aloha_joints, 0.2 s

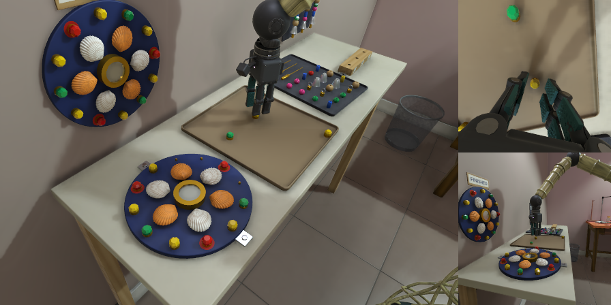R joints 128 25 17 98 -46 -41 -11, 775 -282 50, 0 1 -100, 65 -76 0, 33. Torso joints 627. Base. Camera 630 418 523, 21 -70 -69, -93 -35 6
[2.234, 0.428, 0.305, 1.715, -0.806, -0.719, -0.191, 0.29, 0.627, 0.000, 0.000, 0.000]

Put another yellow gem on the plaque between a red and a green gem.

[2.214, 0.423, 0.303, 1.708, -0.808, -0.704, -0.190, 0.21, 0.627, 0.000, 0.000, 0.000]
